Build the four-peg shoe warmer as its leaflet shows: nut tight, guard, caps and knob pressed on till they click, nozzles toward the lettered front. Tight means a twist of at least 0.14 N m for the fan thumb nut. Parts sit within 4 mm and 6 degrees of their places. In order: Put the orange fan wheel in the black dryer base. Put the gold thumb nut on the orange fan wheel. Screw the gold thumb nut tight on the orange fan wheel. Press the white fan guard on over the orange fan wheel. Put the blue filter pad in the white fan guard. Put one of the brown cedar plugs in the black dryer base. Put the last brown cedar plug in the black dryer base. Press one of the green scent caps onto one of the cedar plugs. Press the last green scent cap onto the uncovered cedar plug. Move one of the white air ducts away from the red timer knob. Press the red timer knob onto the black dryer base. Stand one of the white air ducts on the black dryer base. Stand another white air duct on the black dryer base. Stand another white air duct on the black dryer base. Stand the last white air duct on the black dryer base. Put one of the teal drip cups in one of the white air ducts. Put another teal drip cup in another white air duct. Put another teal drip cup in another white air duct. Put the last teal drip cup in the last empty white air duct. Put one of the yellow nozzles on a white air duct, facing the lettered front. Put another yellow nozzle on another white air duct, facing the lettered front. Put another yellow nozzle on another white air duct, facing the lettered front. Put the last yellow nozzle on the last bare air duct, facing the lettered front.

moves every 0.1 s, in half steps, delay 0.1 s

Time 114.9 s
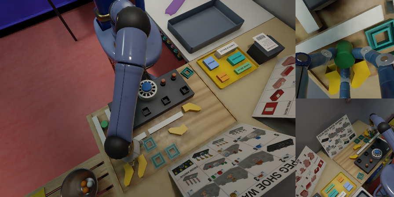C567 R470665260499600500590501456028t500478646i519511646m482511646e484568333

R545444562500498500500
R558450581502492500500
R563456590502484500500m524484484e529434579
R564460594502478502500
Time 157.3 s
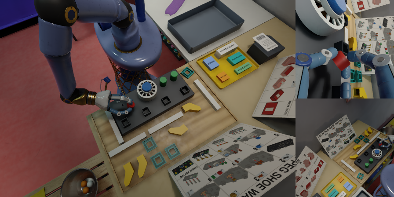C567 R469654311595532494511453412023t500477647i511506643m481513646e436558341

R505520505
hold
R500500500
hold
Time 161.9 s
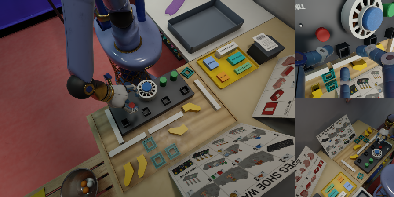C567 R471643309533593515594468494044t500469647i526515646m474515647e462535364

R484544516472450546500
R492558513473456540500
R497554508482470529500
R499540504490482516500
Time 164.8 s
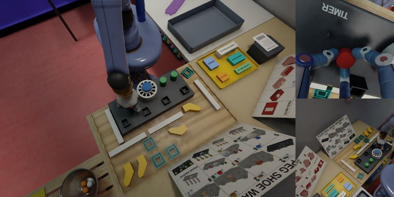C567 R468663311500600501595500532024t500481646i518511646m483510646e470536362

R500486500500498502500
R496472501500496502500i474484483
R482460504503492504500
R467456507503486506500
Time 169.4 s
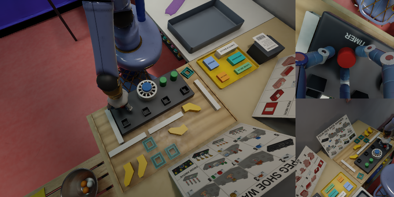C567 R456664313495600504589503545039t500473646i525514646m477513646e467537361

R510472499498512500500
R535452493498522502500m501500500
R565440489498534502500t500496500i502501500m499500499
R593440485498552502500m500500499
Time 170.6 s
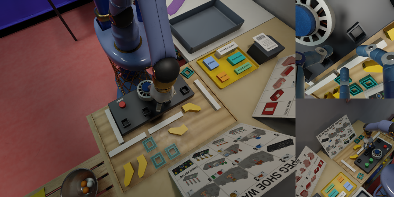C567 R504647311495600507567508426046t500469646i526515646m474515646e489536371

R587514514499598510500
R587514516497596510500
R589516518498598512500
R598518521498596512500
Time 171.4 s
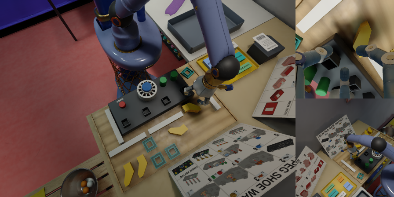C567 R546654319491599512435503424046t500469646i526515646m474515646e519553376

R576544522496540503500
R544544512498526500500
R515536504500516498500
R502522498500508498500
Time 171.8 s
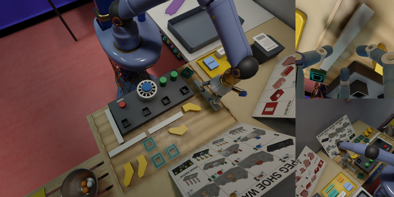C567 R563663324491599512414498449046t500469646i526515646m474515646e529564378

hold
hold
R498498500
hold
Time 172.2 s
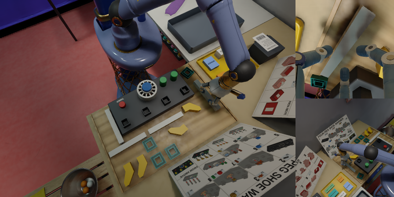C567 R563666323492599512412499452046t500469646i526515646m474515646e529566377

R500506500
R500514498
R500524498
R500532498
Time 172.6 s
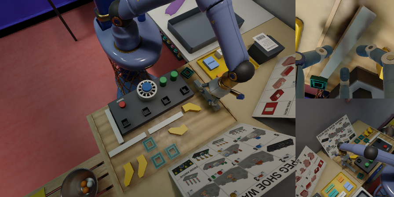C567 R563668323492599512412499452046t500469646i526515646m474515646e529566377

R500528500
R500520500
R500510500
hold
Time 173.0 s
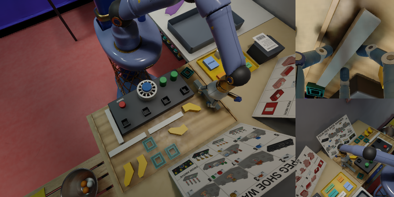C567 R563674323492599512412499452046t500469646i526515646m474515646e531569376

hold
Rt500501500i499499500m502499500
Rt500507500i494497500m506496500
Rt500511500i490494500m510494500
Rt500511500i491495500m509495500
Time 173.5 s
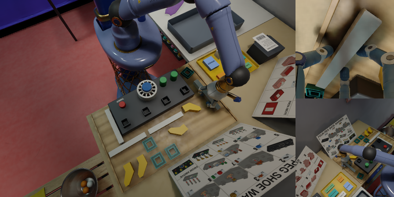C567 R563674323492599512412499452038t500473646i523514646m477513647e531569376

Rt500500499i498499499m502499499
Rt500503497i497497497m504496496
Rt500507496i494494495m507493495
Rt500507497i493495496m507495496
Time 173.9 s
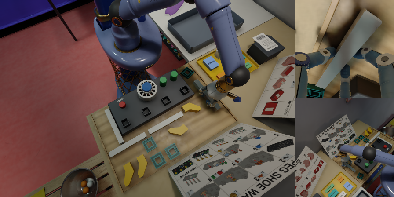C567 R563674323492599512412499452030t500474646i519512646m482512646e531569376

Rt500509497m506495497
Ri496496498m505496498
Ri498495499m503495499
hold
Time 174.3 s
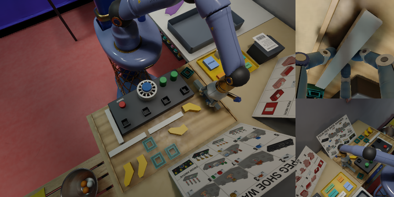C567 R563674323492599512412499452025t500475646i515511644m486511644e531569376

R500488500499498496500
R498470500499494492500
R494440499497482480500t500508497i496495498m504495497
R488416498495470466500
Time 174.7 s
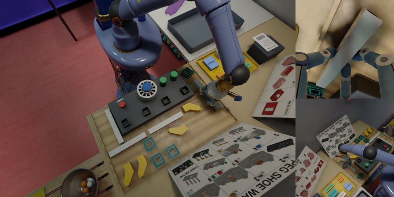C567 R563670323496599511414503449025t500475646i515511644m486511645e527562377

R480408499500460456500
R474410500505452449500e404420479
R471420498508452442500e405440467
R472430500508452440500
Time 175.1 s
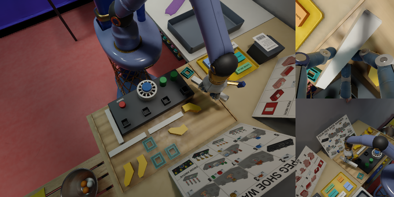C567 R560653323522597514435525428024t500475646i514511644m486511644e512548375

R472438502504456439500
R474444504499460436500
R472448504493464432500
R470450504486468431500
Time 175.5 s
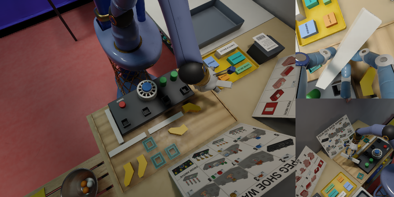C567 R556639324556578528479547414024t500475646i514511644m487511644e494540367

R466450505480470430500
R462454505476470431500m502494498
R450460505476470433500
R436470507477468439500m503495498
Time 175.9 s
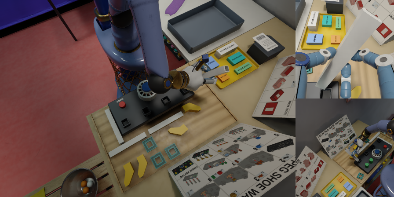C567 R549627326580548535521533408024t500475646i514511644m487511644e484540361

R430494506481470448500
R434520503488474459500
R456534500494482473500
R480534499498488482500
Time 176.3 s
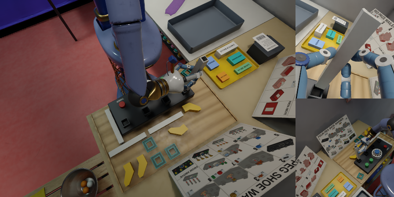C567 R536624328585522548547506412024t500475646i514511644m487511644e478546349

R494522501
R500508500500496498500
hold
R500500500
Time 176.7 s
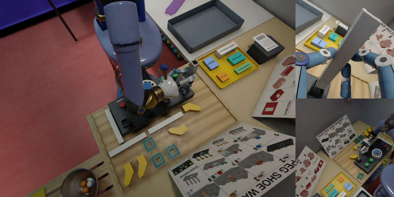C567 R533629328584515552553501415024t500475646i514511644m487511644e477552343

Re508502501
R500504500
R500508500502502500500
R499510496
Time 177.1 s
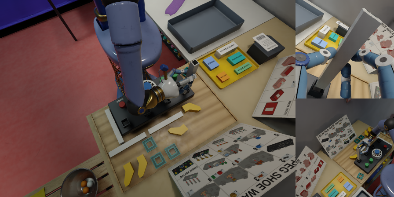C567 R533629328584516553553501415024t500475646i514511644m487511644e478553343

R499510496
R500510498
R500512500
R500512500502502500500
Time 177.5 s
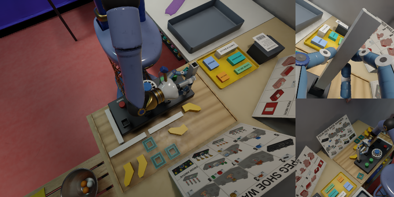C567 R533632327584515552552501415024t500475646i514511644m487511644e479554341

R500510500
R500510500500500500500
R500510500
R500510500
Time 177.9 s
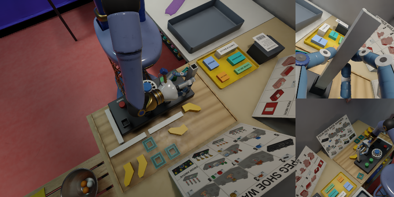C567 R533634327585515551552502414024t500475646i514511644m487511644e479556340

R500512500
R500512500
R500510500
R500510500
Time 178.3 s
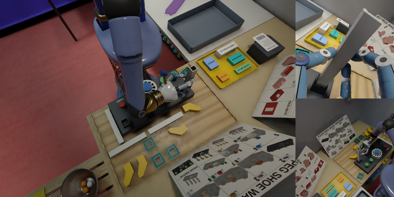C567 R533637327584515552552502415024t500475646i514511644m487511644e479558338

R500512500
R500512500
R500510500
R500510500
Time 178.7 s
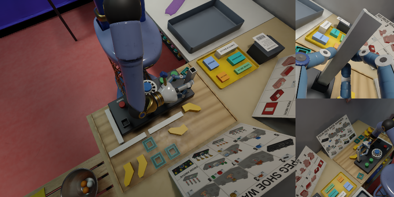C567 R533640327584515552552502415023t500475646i514511644m487511644e479560337

R500510500
R500510500
hold
hold
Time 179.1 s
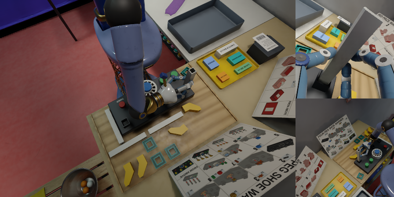C567 R533641328584514552552502415022t500475646i514511644m489511643e479561336

R500500500i498494498m498495500
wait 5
R500500500
hold
hold
hold
Rt500507498i498495499m499497500
Rt500503499i499498499m499498500
R498500498t500499500i501500500m499500500
Ri501501500m499501500
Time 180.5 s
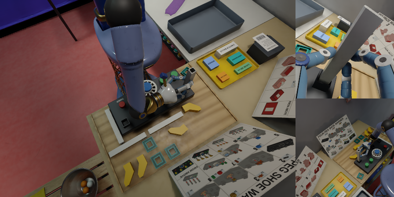C567 R533641328584515552552502415022t500474646i513511644m489510643e479561336

Rt500499500i502501500m498501500
Rt500498500i502501500m497501500
Rt500496499i505502500m495502500
R500500500t500495500i508503502m490504502
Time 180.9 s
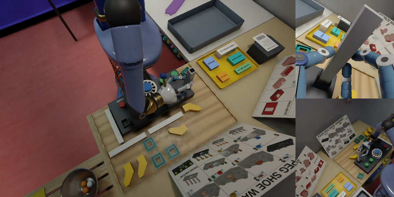C567 R533642327584515552552502415028t500472646i515512644m487512643e479561336

Rt500498500i509503502m489503503
Ri507502502m491502503
hold
Ri503501501m497501501
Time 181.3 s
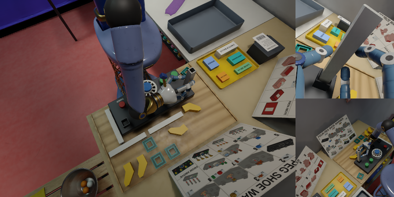C567 R533642327584515552552502415044t500469646i525515646m475515646e479561336

hold
R491496493498500502500
R480492487495500509500m499500500
R473474478490500518500
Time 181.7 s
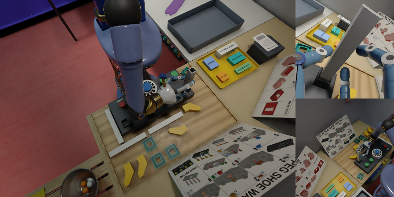C567 R532641326584516551552502415046t500469646i526516647m474516647e479561336

R471452468485500526500
R481432466479498539500
R496422472475498552500
R511422478472498558500
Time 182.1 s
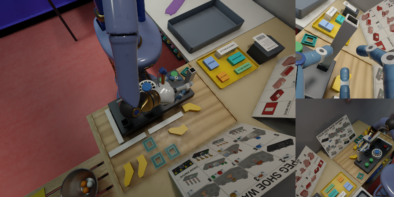C567 R527631319577542548552503415046t500469646i527516647m473516647e478549346

R518430485472498558500
R525438490470498557500
R532442496470498557500
R540444498470500557500
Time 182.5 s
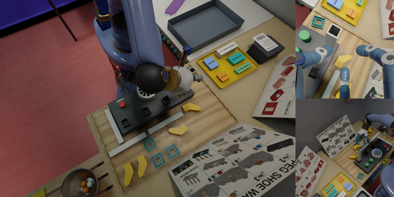C567 R530617316549580535551507414046t500469646i527516647m473516647e481536365

R544448500468500557500
R555452502467500555500
R565456505469502555500e570518523
R570480508474502548500
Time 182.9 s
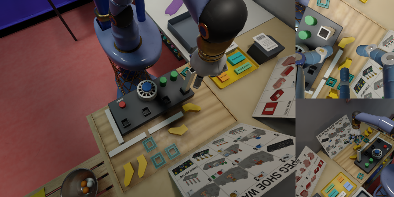C567 R539606315512598514548507413046t500469646i527516647m473516647e488534375

R570508510479500539500
R549526507485498526500
R525530505490498518500
R506520501
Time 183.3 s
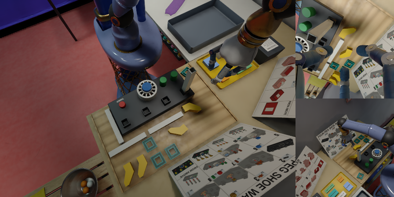C567 R551608316485599499547506412046t500469646i527516647m473516647e505542377

R502508502498500502500
hold
hold
hold
B500495500
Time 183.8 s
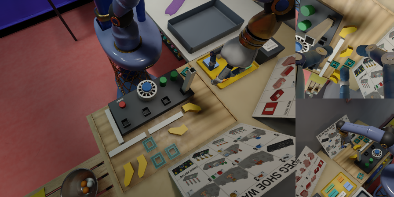C567 R551609316484599498546506412046t500469646i527516647m473516647e506542377

B500484500
B500471500
B500459499
B500452499
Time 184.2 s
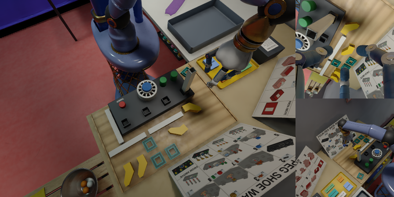C567 R543609312484599498546506412046t500469646i527516647m473516647e495542372

B500448500
B500446500
B500448499
B500455499
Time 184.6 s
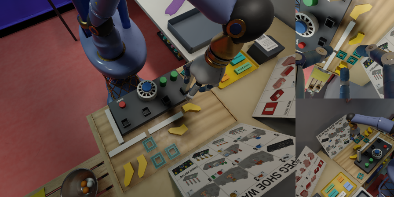C567 R526609302484599498546506412046t500469646i527516647m473516647e480542363

B500465500
B500477500
B500489500
B503497500
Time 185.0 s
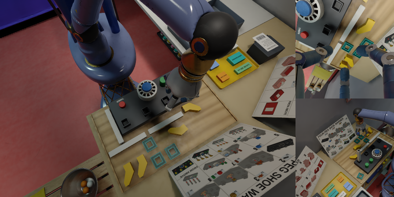C567 R511609294484599499546506412046t500469646i527516647m473516647e466542355

B508500500
B508500500
hold
hold
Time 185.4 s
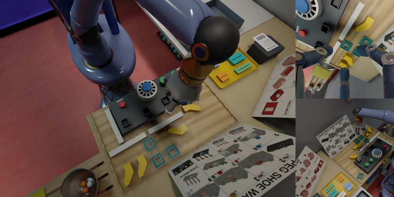C567 R513609291484599499546506412046t500469646i527516647m473516647e467542353

hold
hold
hold
hold
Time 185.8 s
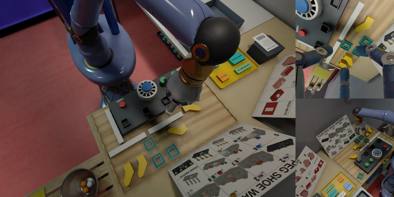C567 R513609292484599498546506412046t500469646i527516647m473516647e467542353

R500514500
R500534500
R500564502
R502592502
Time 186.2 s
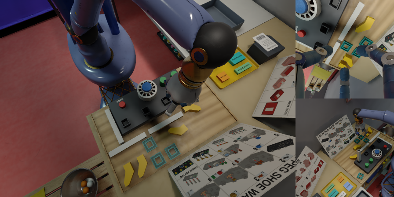C567 R513613292484599498546506412046t500469646i527516647m473516647e468542353

R502612502
R502618502
R502620500500498498500
R502622500
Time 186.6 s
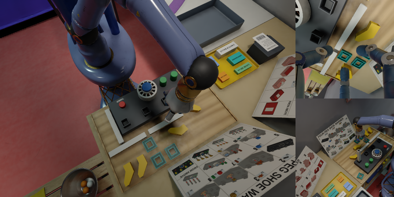C567 R513636292484599499546506412046t500469646i527516647m473516647e472546351

R500614502
R500602502
R500574502
R500546500
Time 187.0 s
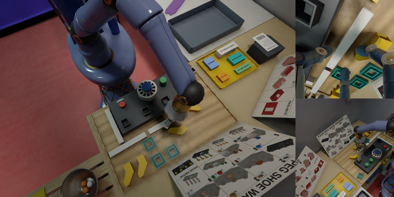C567 R513663293484599499547507412046t500469646i527516647m473516647e480556346

R500520500
hold
hold
hold
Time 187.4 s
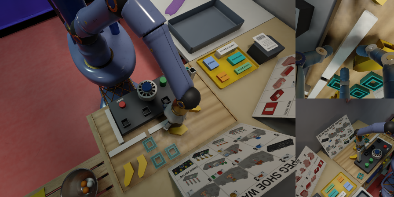C567 R513667293484599498547506412046t500469646i527516647m473516647e480557346

hold
R499504496
R501512492
R501522494
R500530498
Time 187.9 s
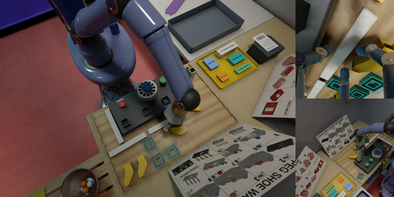C567 R513669292484599498547506412046t500469646i527516647m473516647e481558345

R500528500
R500520500
R500510500
hold
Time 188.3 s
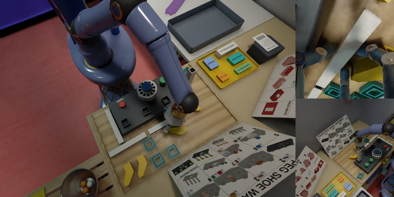C567 R513674292484599498547506412046t500469646i527516647m473516647e482561343

hold
Rt500502501i497498500m503498500
Rt500507501i493495500m508496500
Rt500512500i489494500m511494500
Rt500503499i497498499m503498499
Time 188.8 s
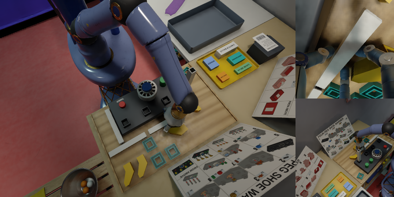C567 R513674292484599498547506412036t500473647i523513647m478513647e483561343

Rt500505498i494496497m505496497
Rt500508496i492494495m508494495
Rt500510496i492493496m508494496
Rt500510496
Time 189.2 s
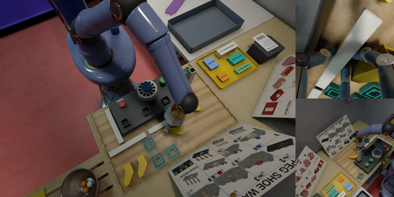C567 R513674292485599498547506412026t500475646i516511645m485511644e483561343

Rt500510496i497494498m503494498
Rt500509497i494494497m506494497
hold
R500496500
R500484500502500498500
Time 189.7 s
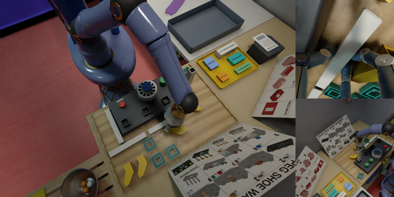C567 R513674292485599498547506412024t500475647i514511644m486511644e483561343

R498468500505498491500
R498440502511498478500
R496416503520500467500e429442486
R495410505528500456500
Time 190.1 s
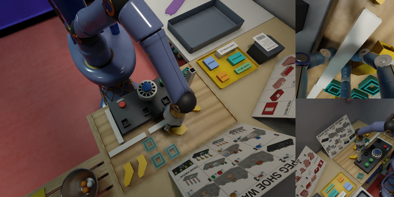C567 R513667292492600502548506413023t500475647i513511644m487510644e477555342

R495416509531498447500
R493424511532498443500
R492434515534498441500
R490440518536498440500
